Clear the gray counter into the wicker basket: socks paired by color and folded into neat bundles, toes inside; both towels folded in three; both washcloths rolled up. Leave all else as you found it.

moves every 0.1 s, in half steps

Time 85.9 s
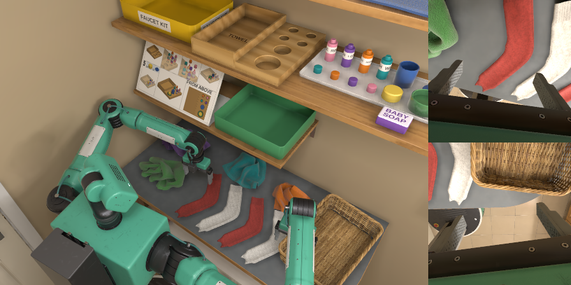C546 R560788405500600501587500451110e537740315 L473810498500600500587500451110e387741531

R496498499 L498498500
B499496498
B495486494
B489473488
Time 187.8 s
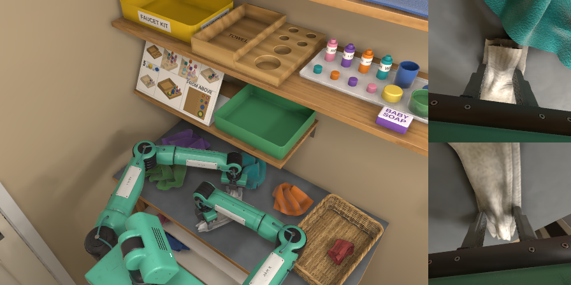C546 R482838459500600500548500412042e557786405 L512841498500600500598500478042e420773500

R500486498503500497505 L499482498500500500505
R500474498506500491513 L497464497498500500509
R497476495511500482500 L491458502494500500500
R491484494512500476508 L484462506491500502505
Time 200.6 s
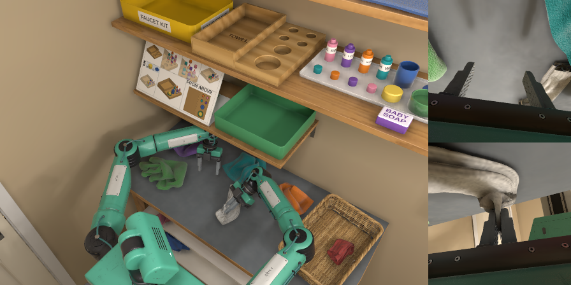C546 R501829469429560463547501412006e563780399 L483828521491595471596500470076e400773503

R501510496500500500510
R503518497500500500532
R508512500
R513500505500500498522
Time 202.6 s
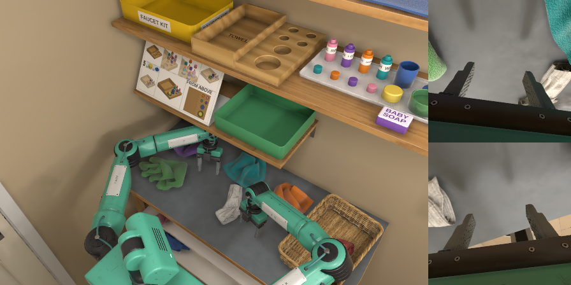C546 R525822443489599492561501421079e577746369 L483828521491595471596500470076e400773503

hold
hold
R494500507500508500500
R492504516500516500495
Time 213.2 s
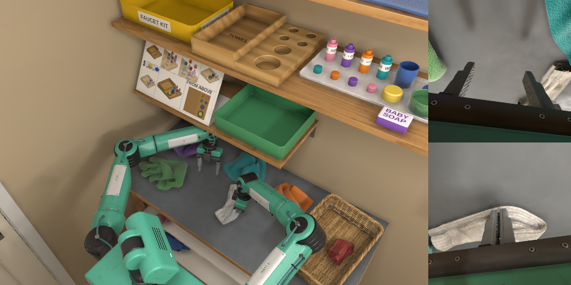C546 R516834473484599505469500405003e562748391 L483828521491595471596500470076e400773503

R486496515500472500500
R486498513500472500500
R486500513500472500500
R486504513500474500500
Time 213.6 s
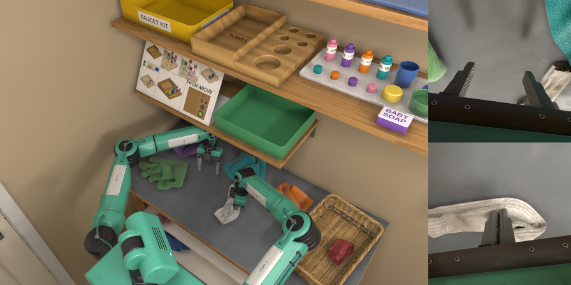C546 R513834477483599501490499400002e560752396 L483828521491595471596500470076e400773503

R489506512502478500500
R495502505502486500500
hold
hold
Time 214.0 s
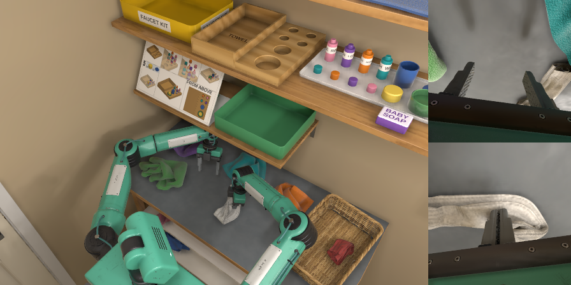C546 R511835479483599500501500400002e558754398 L483828521491595471596500470076e400773503

hold
R499498498500500500513
hold
hold
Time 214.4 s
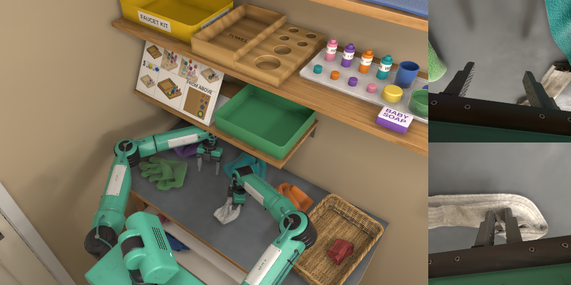C546 R511835479483599500501500400015e558754398 L483828521491595471596500470076e400773503

hold
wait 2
R500476498500500500504 L505498497498498501500
R503454495500498498519 L512496495493498502500
R509454482501488496500 L522498487491498504500
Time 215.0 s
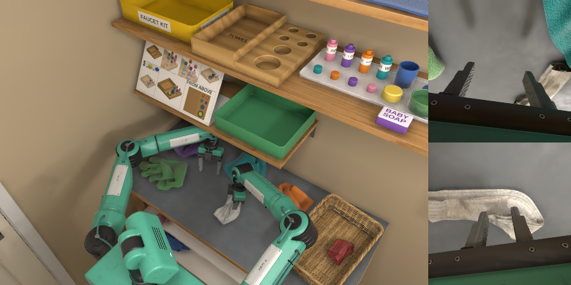C546 R511829478484599500503500400034e558752397 L485828521490594467596500471076e402773503

R515464467501478496515 L534500478491496504500
R526474445501472494500e523478465 L547502470489496503500
R533480426501470494514e533474451 L554504464489496501503
R534484420501470494500 L555504462491496502500
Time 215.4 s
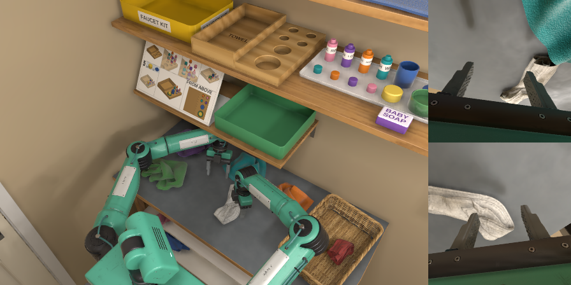C546 R516825468488599498521501402064e564746388 L494829516489591460597500474079e412775502

R534488422500470494514 L552506464491498502500
R531492425499470496500 L548508465491498502500
R531492427500470498513 L545510468491496502500
R531492425500470498500e533498440 L543510468491496502500
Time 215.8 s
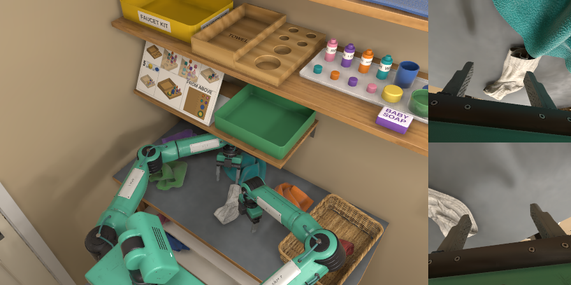C546 R525823450492600497546500411091e572744375 L506832508489588453597500477079e423778500

R531494427500470498508e530496439 L541512469491498502500
R526496436500474498500 L533512473493498502500
R521498450500480498500 L526510478494498500500
R512498470 L514504487
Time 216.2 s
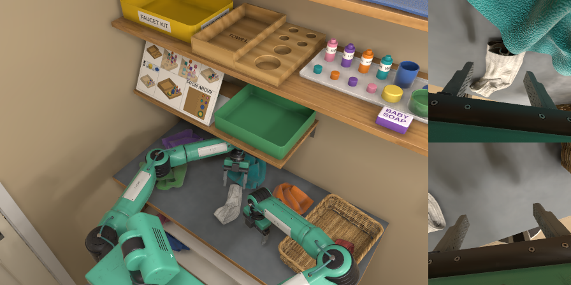C546 R530822437494600496561500420100e578743362 L513834502488585448598500478079e432781497

hold
hold
hold
R498498500500498500500
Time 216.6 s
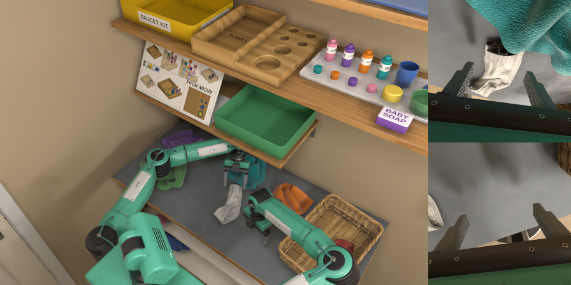C546 R530822437495600496561500421100e579743361 L513834502489585448598500478079e432782497

L499498498
L497498497
hold
hold
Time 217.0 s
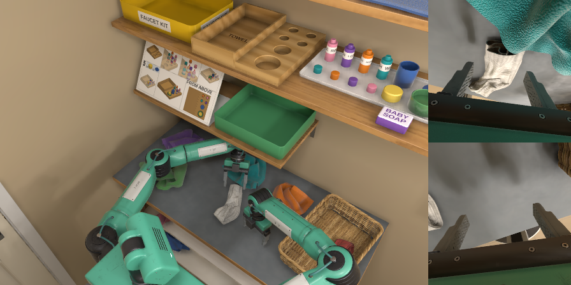C546 R530822437494600496561500421100e579743361 L513834502489585448598500478079e432782497

L498498500
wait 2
L499500498
L499504498
L499508498
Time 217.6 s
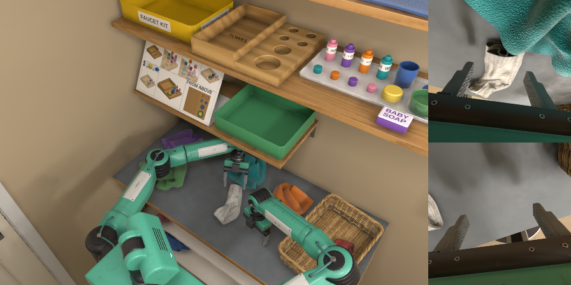C546 R530822437494600496561500421100e579743361 L513835502489585448598500478079e432782497

L499510498
L497510497
L497510497
L499510498
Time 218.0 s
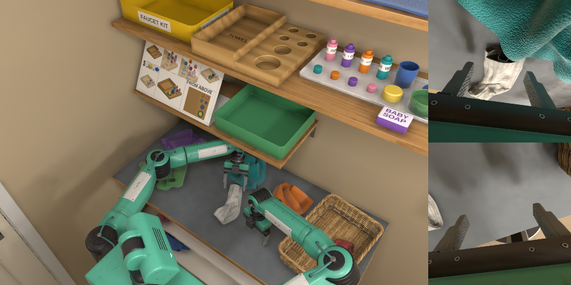C546 R530822437494600496561500421100e579743361 L513838502489585448598500478079e431783497

L499510498
L499508498
L499508498
L499508498500498500500
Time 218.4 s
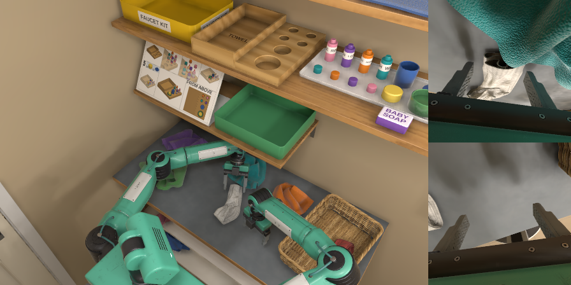C546 R530822437494600496561500421100e579743361 L513840502489585448598500478079e432785497

L499510498
L499510498
L499510498
L498498500
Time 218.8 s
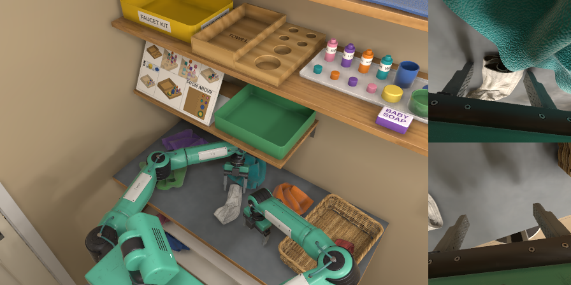C546 R530822437495600496561500421100e579743361 L513841502488585448598500479078e432785497

hold
hold
hold
hold
hold
